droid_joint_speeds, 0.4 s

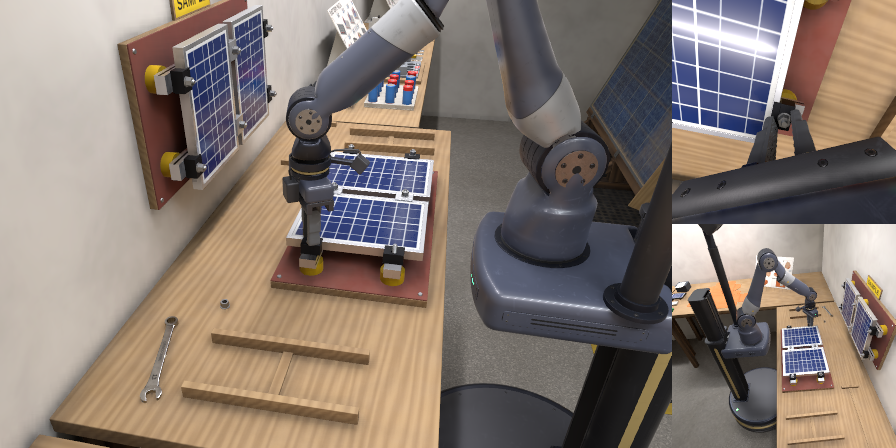R joints -13 35 97 0 48 -18, 466 92 94, 1 0 -100, -52 86 0, 20. Torso joints 533. Base. Camera 258 873 604, 17 -84 -52, -98 -21 1

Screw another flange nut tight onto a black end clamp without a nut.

[0.01, 0.01, -0.01, 0.02, 0.01, -2.01, 0.82, 0.000, 0.000, 0.000, 0.000]
